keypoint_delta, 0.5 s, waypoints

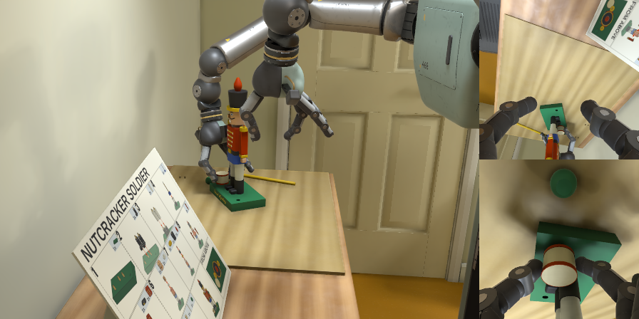R -40 531 1431, 19 95 -25, 78 1 63, 31, tips 0 -25 145, 23 87 141, 0 24 146, -23 85 143. L 67 290 1014, -5 97 24, -99 0 -16, 45, tips 0 32 145, 23 -102 129, 0 -31 146, -23 -103 129. Base. Camera 590, 1 32 95, 100 -2 0

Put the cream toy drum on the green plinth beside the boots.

R501476501524500520476499481t500528487i500505496m500460479r500508494 L500500500496499499505499501t500500500i500500500m500500500r500500500 B500500500
